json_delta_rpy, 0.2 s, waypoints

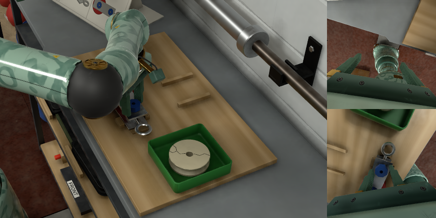R 440 -276 68, 4 1 -100, -87 -49 -4, 42. L 316 146 201, 0 0 -100, 0 -100 0, 110. Camera 14 -1127 909, 38 64 -67, 86 -50 2

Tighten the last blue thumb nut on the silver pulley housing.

{"right": {"position": {"x": 0.2, "y": 0.6, "z": 1.0}, "rotation": {"roll": -0.7, "pitch": 0.1, "yaw": 20.5}}, "left": {"position": {"x": 0.1, "y": 0.1, "z": 0.1}, "rotation": {"roll": 0.0, "pitch": -0.1, "yaw": 0.0}}}
